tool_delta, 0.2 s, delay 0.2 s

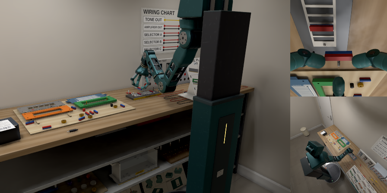R -44 424 1582, -27 94 -21, 16 -17 -97, 38, tips 0 -31 136, 27 15 137, -18 10 132. Base. Camera 503, 1 29 96, 100 -2 0

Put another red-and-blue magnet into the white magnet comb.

R567432487500500501486t500506497i491495495m500500500 B500500500
